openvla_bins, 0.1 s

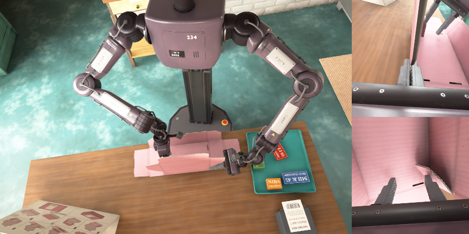R -33 199 1231, 23 75 62, 0 63 -77, 55. L 164 229 1171, -85 31 42, -10 -89 45, 2. Base. Camera 1207, -12 -47 -88

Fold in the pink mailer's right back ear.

132 130 127 127 126 129 127 128 128 128 128 128 128 1 128 128 128
